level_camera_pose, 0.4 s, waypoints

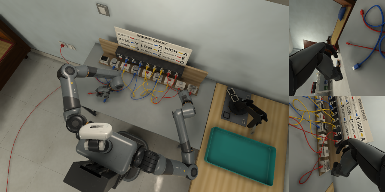R 288 1103 392, 43 84 33, -41 -14 90, 16, tips 18 23 107, 26 69 109, 6 44 75, -13 40 67. L -340 1212 429, -28 83 -48, 95 16 -28, 18, tips 17 -23 107, 26 -70 109, 6 -44 75, -13 -40 67. Base. Camera 2108, 0 94 34, 100 0 0
R572776348543584533459486590016t500500500i500500500m500500500r500500500 L415803357472583452595516472018t500500500i500500500m500500500r500500500 B500500500

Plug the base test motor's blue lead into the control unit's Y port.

Rt500499500r500500499 L415818357472583452595516472015t500499500i500501500
